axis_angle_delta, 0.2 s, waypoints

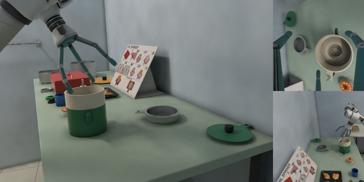R 522 -48 195, 42 -32 -85, -67 52 -53, 175, tips 0 -96 200, 84 47 199, -85 48 199. Base. Camera 350 -849 342, 37 90 -24, 92 -40 -4

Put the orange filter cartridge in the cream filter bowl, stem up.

position: 0.0 0.0 2.4; rotation: -0.99 -0.02 0.16 0.1; index: 0.0 0.0 0.0; middle: 0.1 0.1 0.1
base: 0.0 0.0 0.0
